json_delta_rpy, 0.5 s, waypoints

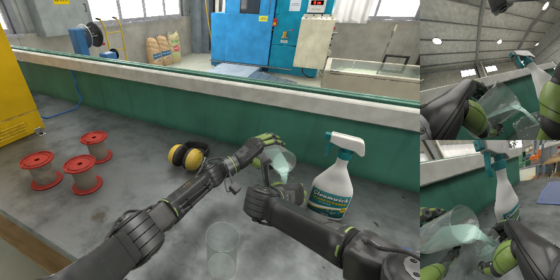R 679 80 61, 73 32 -61, 41 -91 0, 60, tips 15 10 125, 21 85 126, 4 85 126, -12 82 122, -28 82 109. L 738 123 133, 65 -67 -37, -36 15 -92, 67, tips 16 -5 125, 20 -87 126, 4 -87 125, -12 -86 122, -27 -83 109. Camera 105 43 561, 76 38 -52, 45 -89 0

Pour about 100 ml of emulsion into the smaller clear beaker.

{"right": {"position": {"x": -0.2, "y": 0.0, "z": -0.1}, "grip": 0.47, "thumb": {"thumb_x": -0.4, "thumb_y": 15.1, "thumb_z": -1.0}, "index": {"index_x": -0.3, "index_y": -8.2, "index_z": -0.2}, "middle": {"middle_x": 0.2, "middle_y": -4.4, "middle_z": -1.2}, "ring": {"ring_x": 0.1, "ring_y": -2.1, "ring_z": -0.1}, "little": {"little_x": 0.0, "little_y": -0.1, "little_z": 0.0}}, "left": {"position": {"x": 3.7, "y": 1.7, "z": -7.3}, "rotation": {"roll": -7.3, "pitch": 10.1, "yaw": -0.7}, "grip": 0.54, "thumb": {"thumb_x": 0.1, "thumb_y": -28.1, "thumb_z": -3.0}, "index": {"index_x": -0.4, "index_y": 14.9, "index_z": -0.5}, "middle": {"middle_x": -0.3, "middle_y": 8.2, "middle_z": -1.0}, "ring": {"ring_x": -0.2, "ring_y": 3.0, "ring_z": -0.2}}}
